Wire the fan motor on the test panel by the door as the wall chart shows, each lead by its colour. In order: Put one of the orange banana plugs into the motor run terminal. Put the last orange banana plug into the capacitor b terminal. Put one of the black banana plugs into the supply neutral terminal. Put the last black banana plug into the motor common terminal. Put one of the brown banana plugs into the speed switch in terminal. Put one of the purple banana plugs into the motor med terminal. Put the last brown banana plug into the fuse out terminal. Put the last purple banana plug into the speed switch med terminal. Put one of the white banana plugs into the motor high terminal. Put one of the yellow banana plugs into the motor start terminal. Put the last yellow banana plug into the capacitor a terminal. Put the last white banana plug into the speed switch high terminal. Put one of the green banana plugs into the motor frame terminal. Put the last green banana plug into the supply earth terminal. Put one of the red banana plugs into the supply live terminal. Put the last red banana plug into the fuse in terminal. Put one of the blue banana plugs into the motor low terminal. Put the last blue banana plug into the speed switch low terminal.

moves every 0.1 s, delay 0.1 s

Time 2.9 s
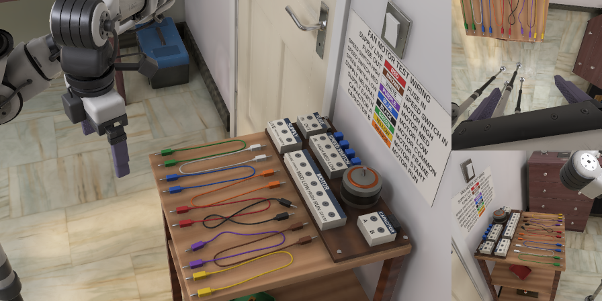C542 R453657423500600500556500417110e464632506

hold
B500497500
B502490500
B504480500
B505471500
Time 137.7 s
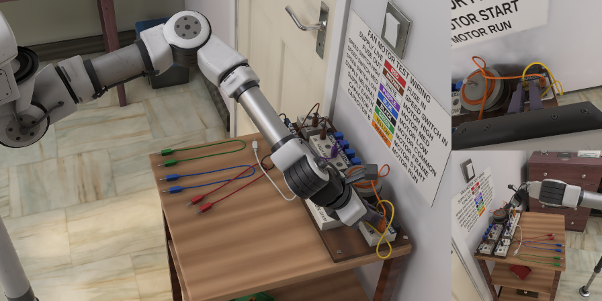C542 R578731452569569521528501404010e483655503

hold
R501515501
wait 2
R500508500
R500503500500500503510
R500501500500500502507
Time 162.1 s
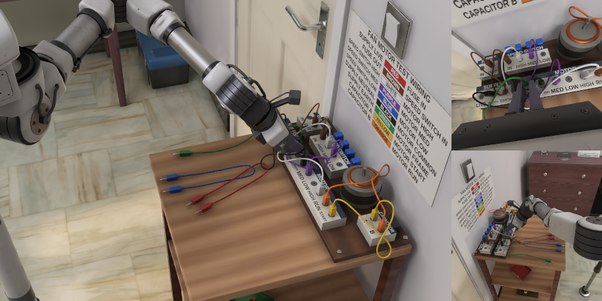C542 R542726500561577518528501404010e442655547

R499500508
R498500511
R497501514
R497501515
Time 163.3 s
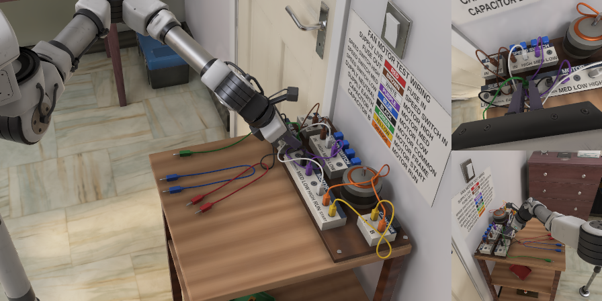C542 R542727503561577519528501404010e440656547

hold
R500500498
hold
hold
hold
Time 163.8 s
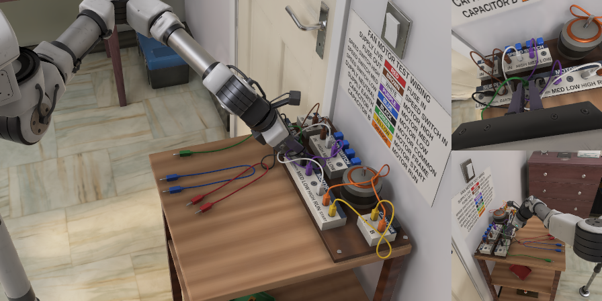C542 R542727501561577518528501404010e441656547

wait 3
R500502500
R500503500
R500505500
R500506500
R500508500
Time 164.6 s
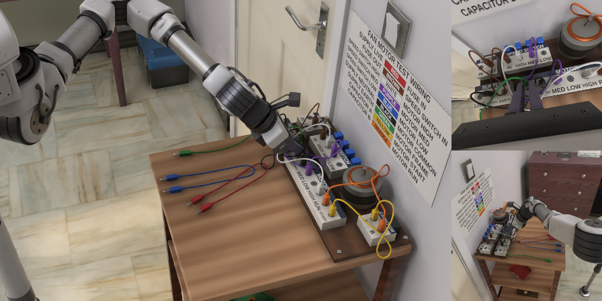C542 R542728501561577518528501404010e442657547

hold
hold
hold
R500505500
R500509500
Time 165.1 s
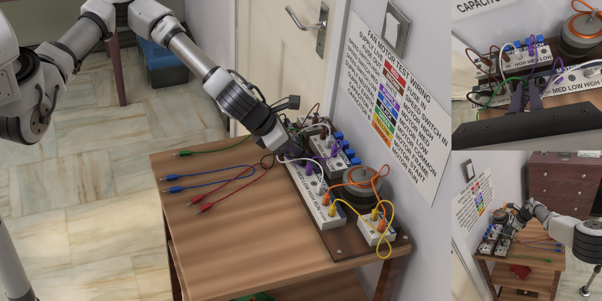C542 R542729501561577518528501404010e442658547

R500512500
R500512500499500501500
R500512500
hold
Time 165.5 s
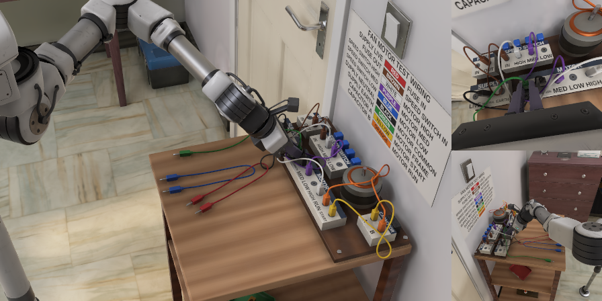C542 R542731501562576518528500404010e442659547

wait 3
R500507500
R500503500500500502510
R500502500500500501507
hold
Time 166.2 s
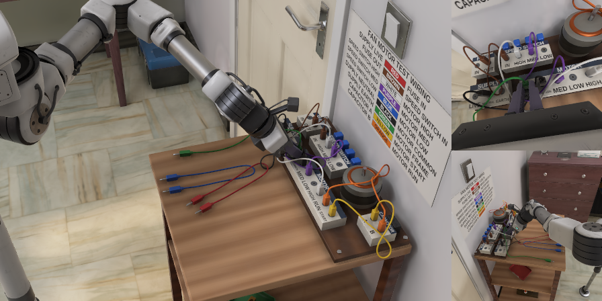C542 R542731501562576518528500404010e442659547

hold
hold
hold
hold
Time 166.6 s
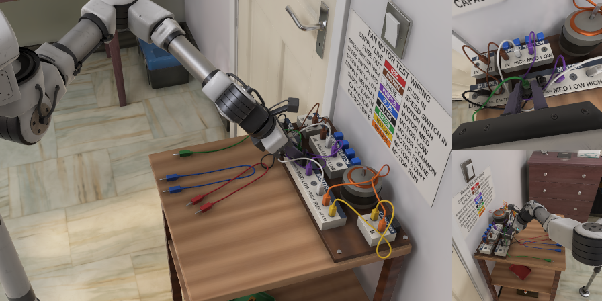C542 R542731501562577518528500404020e442659547

hold
hold
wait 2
R495495499
R489488498
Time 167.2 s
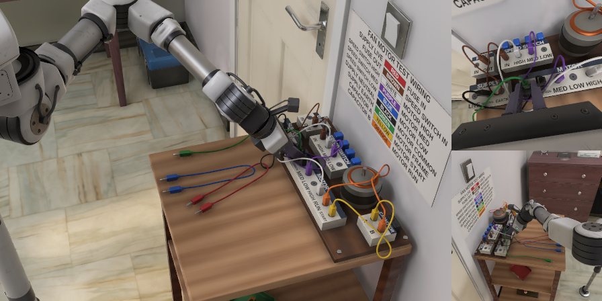C542 R542731501561577518528500404017e442659547

R476477496500501501500
R465471496499501505500
R458472500496502516500
R456478504493504527507e478467498
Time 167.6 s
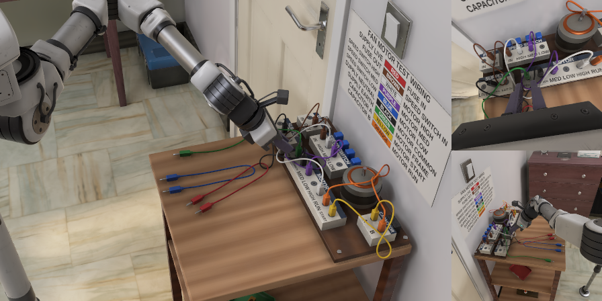C542 R534724500560578517527501404017e436652549

R457485507491505534500e487478497
R457491509490506537500
R459495512490506538500
R460497513491506538500
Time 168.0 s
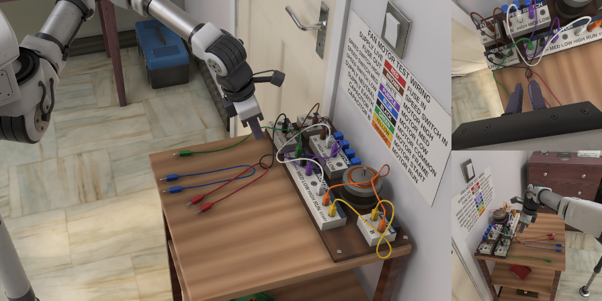C542 R515716503518598505520501402023e430642548

R460499513492506538500
R461501513493506539500
R462506514494506539500
R465512514495506539500
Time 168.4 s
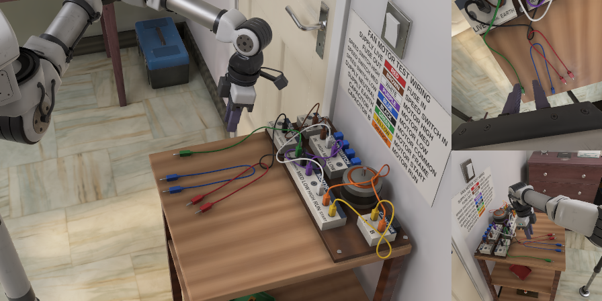C542 R501716508473596497513500401024e436644546

R470521512496506537500e535525490
R478528509497505533500e539520484
R487530505499504522500e531517486
R494525502500502511500e518514492
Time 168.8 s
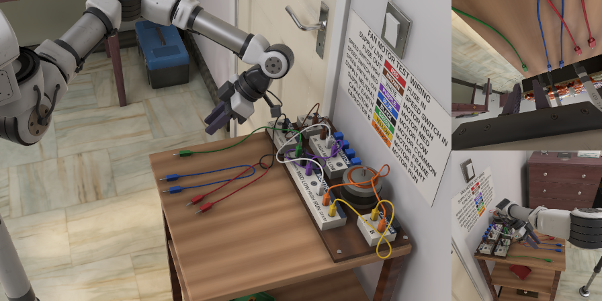C542 R489725514427568496505500400024e452654540

R498518501
R500511501
R500506500
hold
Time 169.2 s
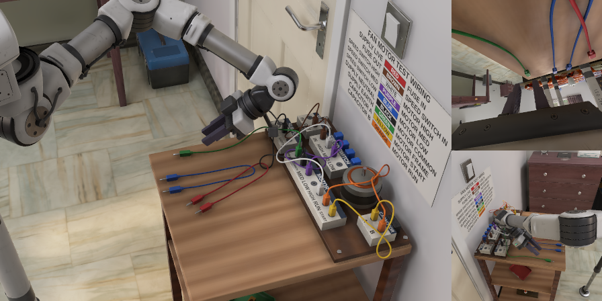C542 R488731514423564497504500400024e454657540

R500500500
hold
hold
R496501499500499500500
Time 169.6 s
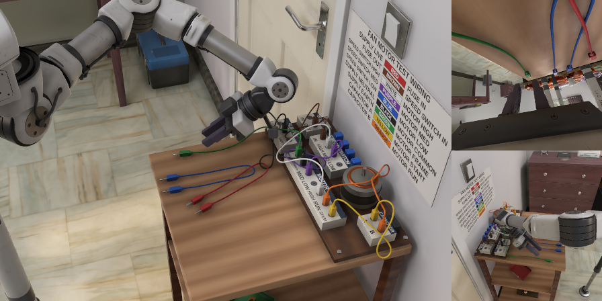C542 R488731514424565497503500400024e454657540

R490503499500498500500
R480506498500495500500
R473510497500493500500
R473515497500492500500
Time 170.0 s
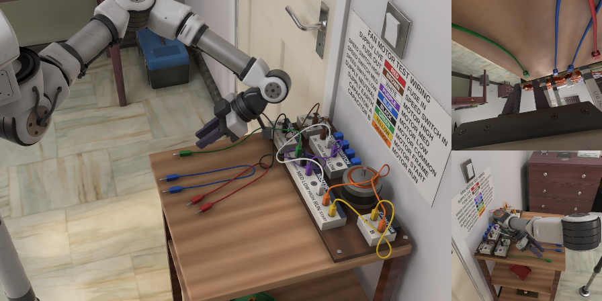C542 R481734513424565493509500400024e448657543

R478518497500494500500
R488517498500496500500
R495514499
R500510500
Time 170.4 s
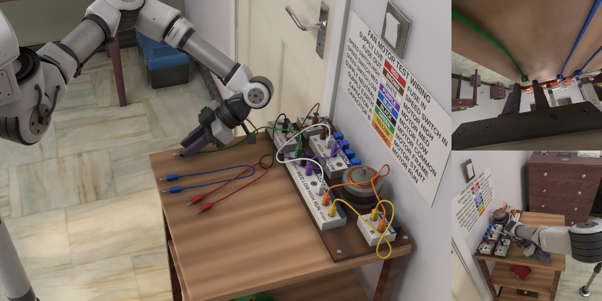C542 R475739512425565489515500401024e444660546

R500506500e504500498
R500503500e504499498
hold
hold
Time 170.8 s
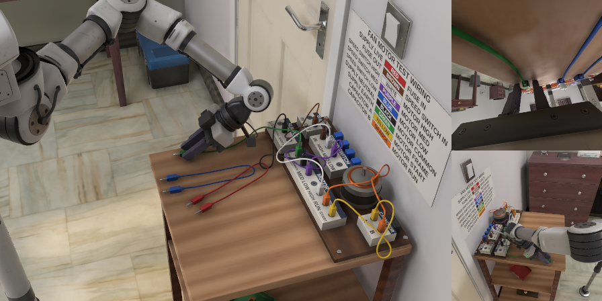C542 R475741513424564488515500401024e445660546

R500502500500500500476
hold
hold
hold
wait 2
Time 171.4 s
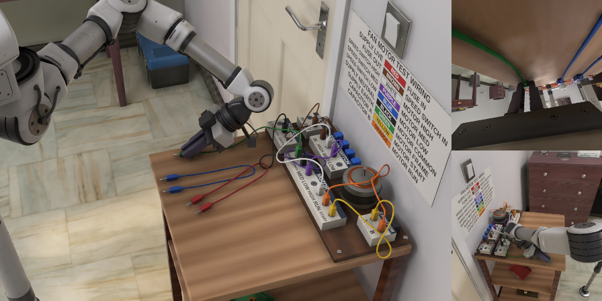C542 R475741512424564488515500401010e445661546

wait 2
R499493501
R500482501500500499500
R502463501501500495500
R505451500502499491500
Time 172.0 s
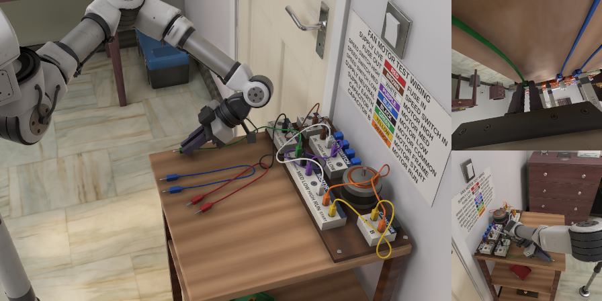C542 R475737513425565488515500401010e444659546

R516447501504499482500e475455499
R527454501505498475500e474460498
R539467501506498470500e476480502
R546480501506497468500e480497506
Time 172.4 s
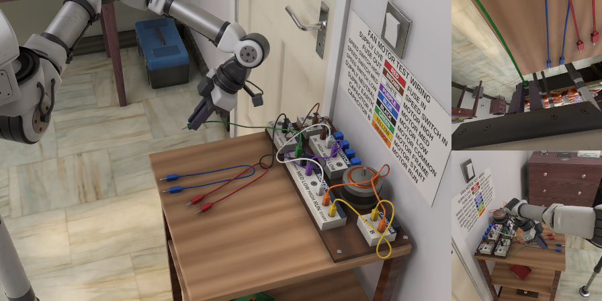C542 R483718513445583491517501402010e435643546

R550488501506497468500e485511509
R551491501507497467500e487509507
R550493501508497467500
R550493501508497467500
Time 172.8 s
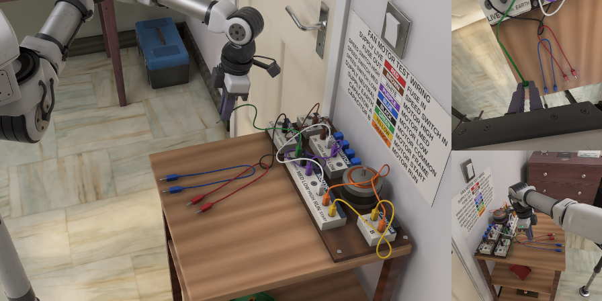C542 R502713513487599498521501402010e428644549

R549494501508498467500
R549496501509498467500
R549499502509497467500
R547503503509497469500
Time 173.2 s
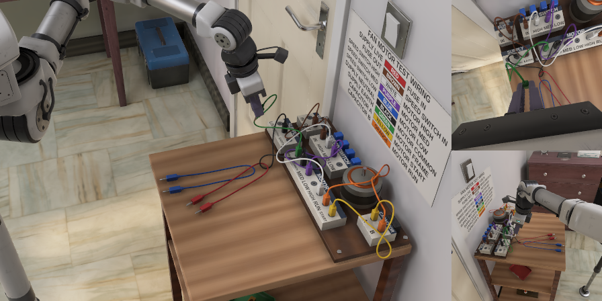C542 R524710513536593511526501403010e425644550

R541516505507498474500
R533528506506499480500
R520532505503500489500
R509528502
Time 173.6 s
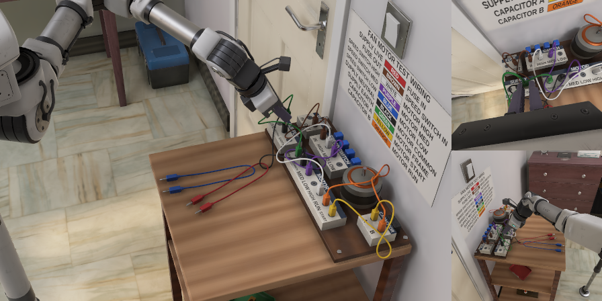C542 R537717514560578518528500404010e427650551

R501520501
R500513501
R499507500
R500503500
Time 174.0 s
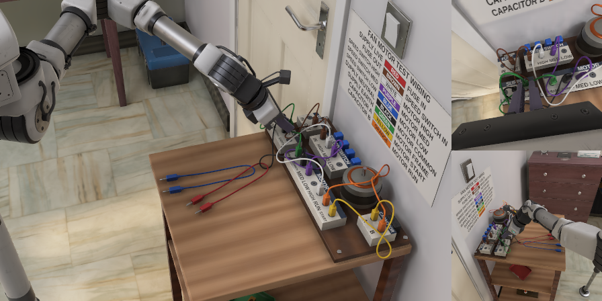C542 R538724515561578518528500404010e429656552

hold
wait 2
R497500499e498503501
R494501497
R492503496
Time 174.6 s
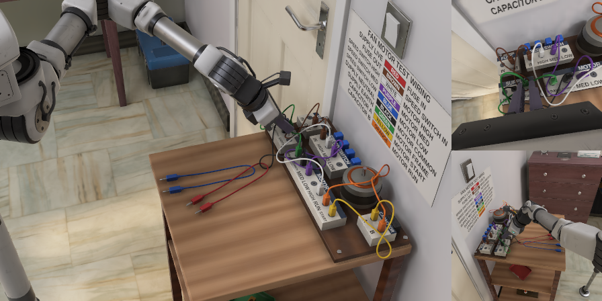C542 R538724515561578518527500404010e429656552

R491506496
R494508497
R497508498
R501505500
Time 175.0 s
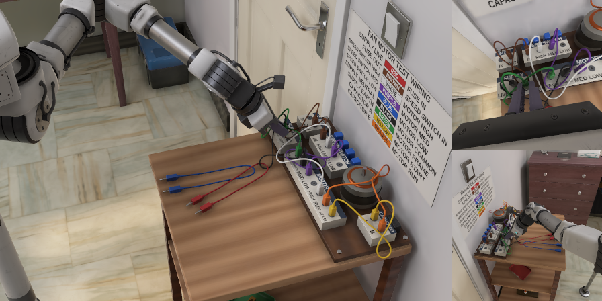C542 R535726513561578518528500404010e428658553

R503502502
R507501504
R511501504
R514501506
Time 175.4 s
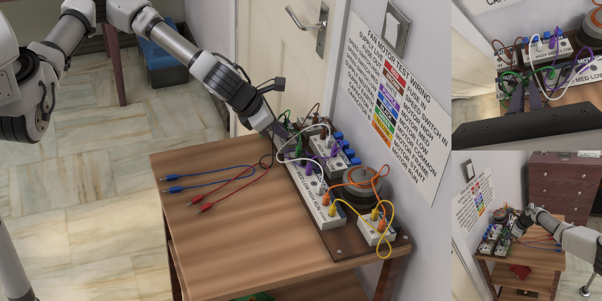C542 R536727514561578517527500404010e428658553

R515501506
R515500507
R517500507
R512501505
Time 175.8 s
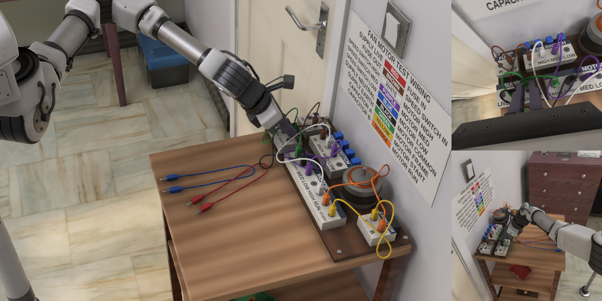C542 R541727516560578518527500404010e432659551

R506500503
R500500500
R496500498
R489499496
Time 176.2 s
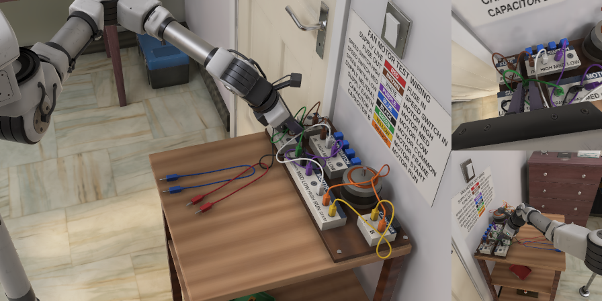C542 R544727517561578518527500404010e433659551

R485499495
R486499495
R491499496
R496500498
